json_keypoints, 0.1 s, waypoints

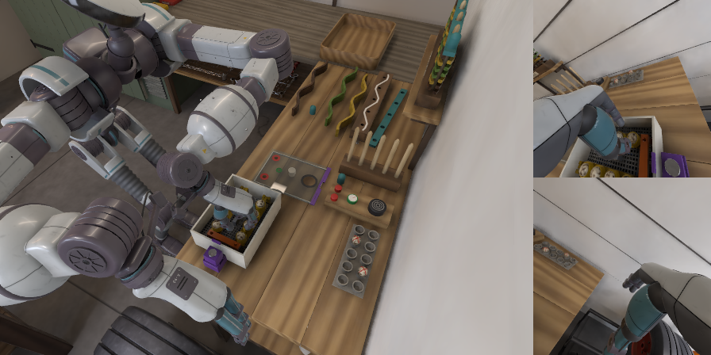R 750 -485 283, -1 0 -100, 100 0 -1, 119, tips 21 -14 152, 30 130 154, 6 130 155. L 651 -230 118, 2 -2 -100, -87 -49 -1, 15, tips 21 -34 153, 23 -83 155, 9 -55 93. Base. Camera 930 -586 880, -29 56 -78, 90 44 -2
{"right": {"points": [751.2, -484.3, 402.6, 680.7, -484.9, 283.2, 819.7, -484.7, 282.0], "thumb": [21.3, -13.6, 151.9], "index": [29.9, 129.6, 153.6], "middle": [5.8, 130.3, 154.5]}, "left": {"points": [648.9, -226.9, 238.0, 636.2, -238.2, 118.0, 666.4, -221.1, 118.2], "thumb": [21.4, -33.8, 153.1], "index": [22.9, -83.3, 154.6], "middle": [8.8, -54.6, 92.6]}, "base": [0.0, 0.0, 0.000]}

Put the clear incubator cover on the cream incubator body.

{"right": {"points": [750.5, -484.3, 403.6, 681.0, -484.3, 283.6, 820.0, -484.3, 283.5], "thumb": [21.2, -13.5, 151.9], "index": [30.0, 129.5, 153.6], "middle": [5.7, 130.2, 154.5]}, "left": {"points": [651.1, -229.4, 240.0, 636.3, -238.8, 120.0, 666.6, -221.7, 120.0], "thumb": [21.6, -33.6, 153.2], "middle": [8.7, -54.6, 92.8]}, "base": [-0.1, -0.5, -0.001]}
